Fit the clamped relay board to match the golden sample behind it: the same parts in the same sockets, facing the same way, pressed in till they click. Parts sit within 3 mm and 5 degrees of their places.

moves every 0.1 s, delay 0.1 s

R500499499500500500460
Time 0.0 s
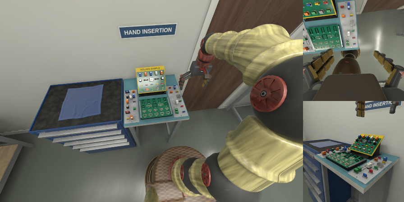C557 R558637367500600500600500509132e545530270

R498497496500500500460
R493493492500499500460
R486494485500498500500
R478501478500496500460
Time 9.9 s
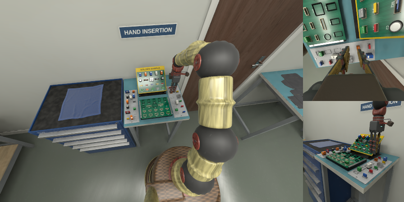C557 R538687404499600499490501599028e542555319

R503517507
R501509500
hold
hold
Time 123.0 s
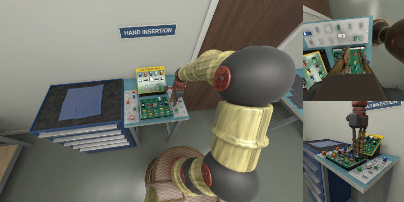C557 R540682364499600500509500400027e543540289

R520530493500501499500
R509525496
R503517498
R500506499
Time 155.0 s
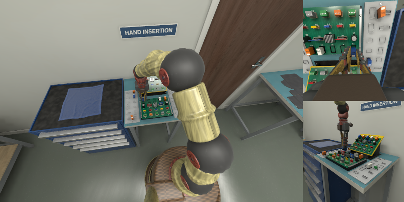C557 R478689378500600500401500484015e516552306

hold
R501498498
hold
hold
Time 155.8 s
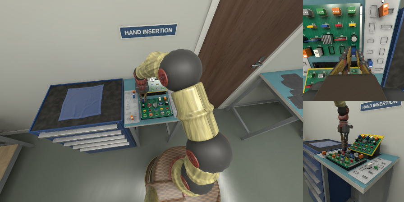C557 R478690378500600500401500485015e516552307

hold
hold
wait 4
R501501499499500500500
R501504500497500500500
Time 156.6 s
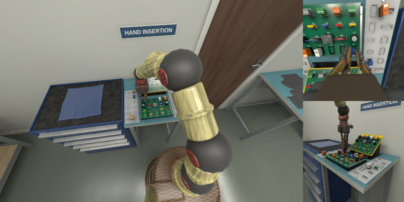C557 R478690379500600500401500485015e515553307

R501507500
R501508499
R501508498
R502506497
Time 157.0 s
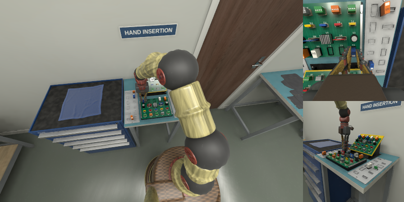C557 R478694379500600497401500485015e514555310

R502504498
hold
hold
R502501498499500500514
R501500498499500500507
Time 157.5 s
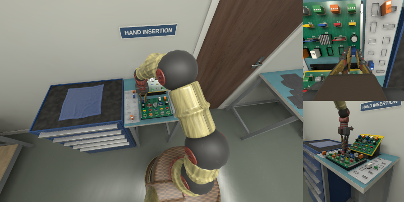C557 R478694380500600498401500485015e514555310

R501499498
hold
hold
hold
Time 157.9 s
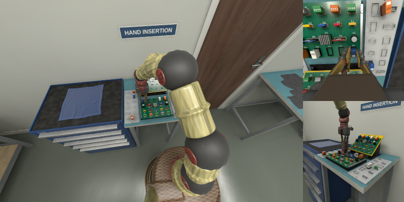C557 R478694379500600498401500485022e514555309

hold
hold
hold
R501490500
R501481499
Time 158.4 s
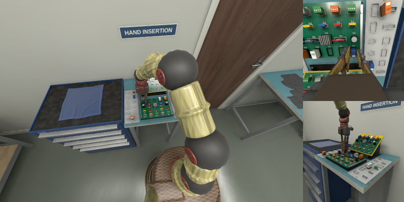C557 R478693378500600497401500485022e515554309

R501466499
R499460493500499500505
R489466478500497500500
R478481460500494500500
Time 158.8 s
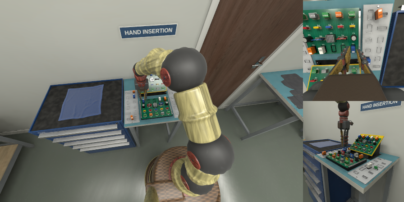C557 R476680375500600498401499483022e517548301

R471493449501492500500
R470497447501490500500
R471503448500490500500
R473510451500491501500
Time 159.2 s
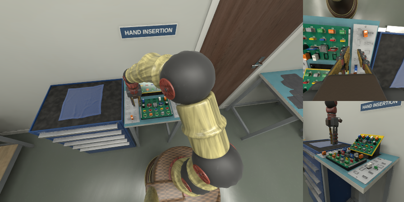C557 R465679356501600500404501471027e515544290

R479520461500494501500
R486526472499497501500
R493524485
R498517494499499501500
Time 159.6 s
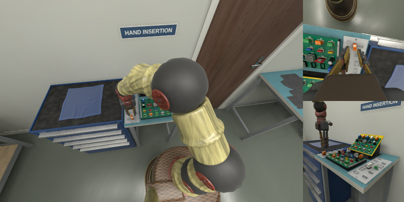C557 R458688344501600500406500465027e510546289

R501507498
hold
hold
R501498499
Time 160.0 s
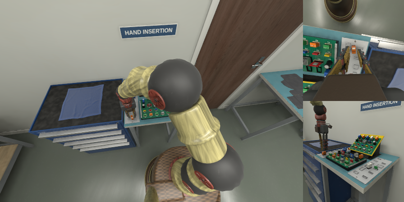C557 R458691343500600499406500465027e509546289

hold
hold
hold
hold
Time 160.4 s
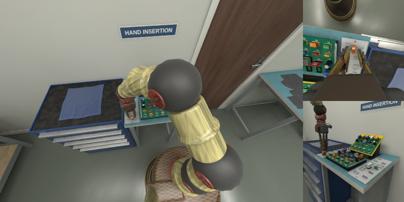C557 R458691343500600499406500465027e509547289

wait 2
R500504499501500500500
R500509499
R500514499
R501513499500501500480
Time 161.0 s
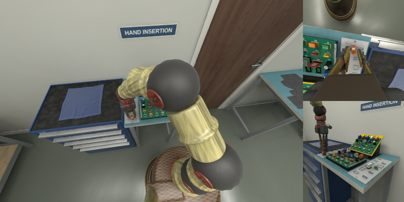C557 R458693343500600500406500465027e508548291

R501510499
R501505499
R501501499
hold
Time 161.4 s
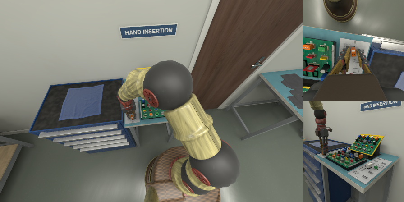C557 R458698343500600500406500466018e506550292

hold
hold
hold
R501491499
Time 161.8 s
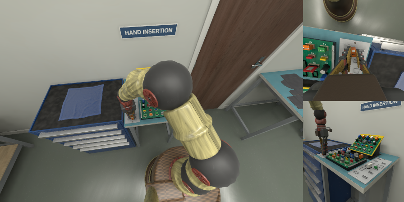C557 R458698343500600500406500466015e506550292

R502482500501501500500
R507471505501510500500
R513467511500521500500
R517472518499534500500
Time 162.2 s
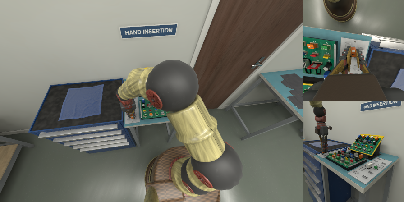C557 R460690345500600501403500474015e511546289

R518482520499542500500
R517490519500546500500
R516493517501546500500
R515495515501547500500
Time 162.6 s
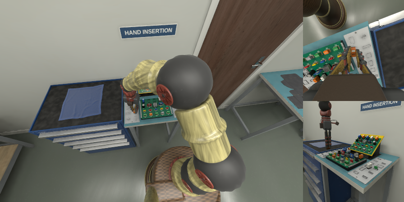C557 R466684352500600500405500531015e515545290

R515495515500547500500
R514496514500547500500
R514497514500546500500
R514499513500546499500
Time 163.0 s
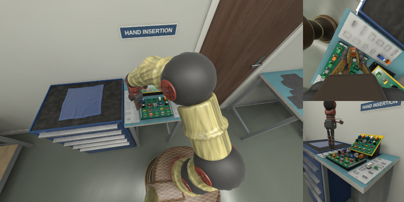C557 R471683359500600500444500583015e516545293

R514498514500547500500
R514498514500547500500
R513498514501547500500
R514499514501546500500
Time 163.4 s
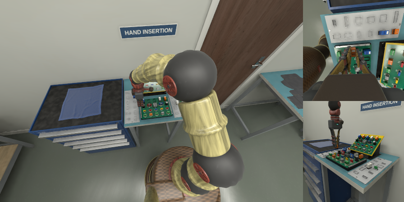C557 R476683365500600500505500600015e518546296

R514499514501546500500
R515499515500547500500
R516500516500547500500
R517501518500547500500
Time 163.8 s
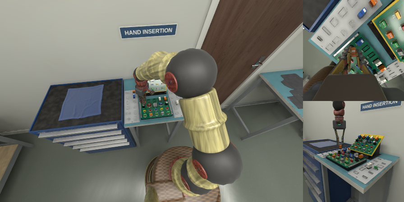C557 R481683371500600500565500576015e519547300

R518502518501546500500
R518506518501540500500
R516511516501532500500
R510513510500519500500
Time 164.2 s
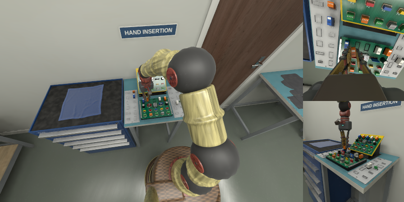C557 R487686379500600500596500527015e521550305

R504512503
R501507499
Re498499507
hold
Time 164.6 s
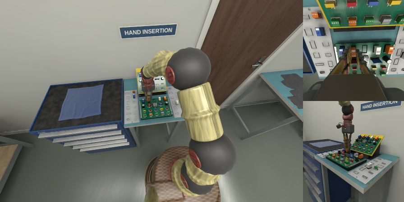C557 R489690381501600500599499516015e520551307

hold
hold
hold
hold
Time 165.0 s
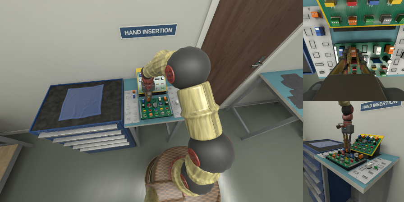C557 R489690381501600500599499516015e520551307

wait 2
R502501499500501501500
R502504498499501501500
R502507498
R501508499
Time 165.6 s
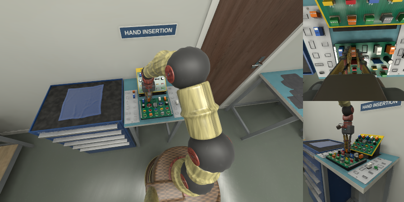C557 R489692381500600499599500515015e520552309

R501508499
R501506498
R501505498
hold
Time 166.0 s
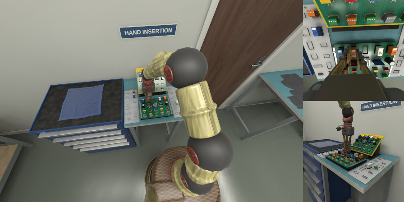C557 R489694381500600500599500515015e519553310

hold
R501502498500500500515
R501500499500500500507
R501499499
hold
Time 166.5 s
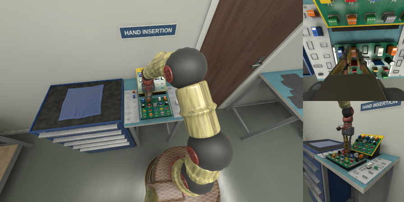C557 R489694381500600499599500515018e519553310

hold
hold
hold
hold
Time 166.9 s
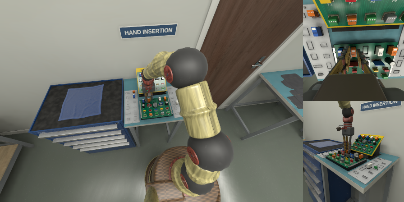C557 R489694381500600499599500515022e520553309

hold
R501491499
R501482499
R500470500
R496464501500500500505
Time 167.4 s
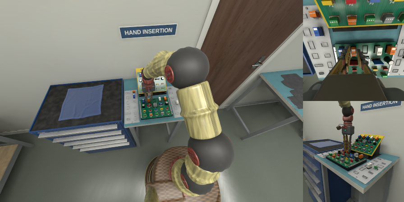C557 R489690381500600500599500515022e521550306

R480468509
R464480515
R453492520
R451498521
